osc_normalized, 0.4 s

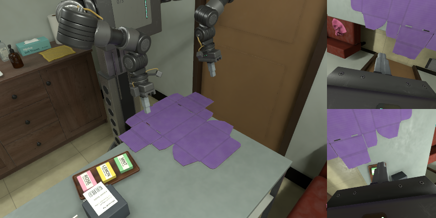R 454 -214 1004, 28 -6 -96, 96 -3 28, 0. L 465 205 1004, 28 5 -96, -96 2 -28, 0. Base. Camera 1094 -676 1609, -60 52 -61, 68 73 -5

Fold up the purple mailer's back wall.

[0.000, 0.000, 0.000, 0.000, 0.000, 0.000, 1.00, 0.000, 0.000, 0.000, 0.000, 0.000, 0.000, 1.00, -0.063, 0.000, -0.001]
